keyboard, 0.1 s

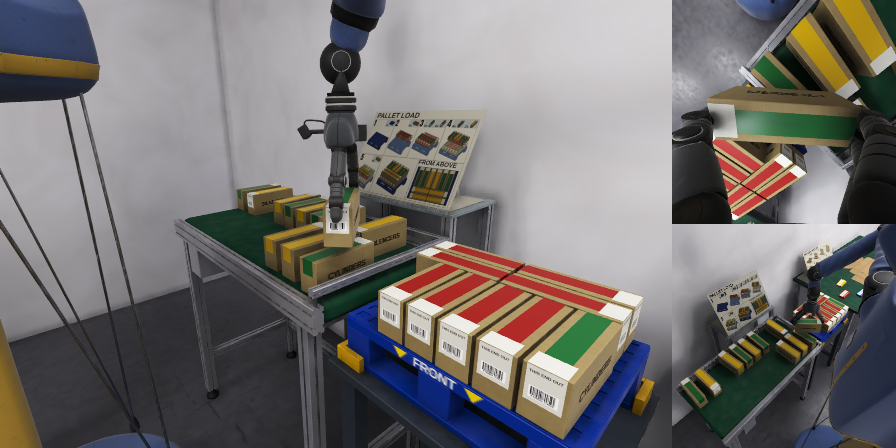R 10 179 743, 0 100 0, 14 0 99, 152, tips 0 -97 173, 15 96 174, -15 97 174. Base. Camera 372, -1 30 96, 100 2 0

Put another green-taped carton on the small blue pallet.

> d13 f1 s20 e7
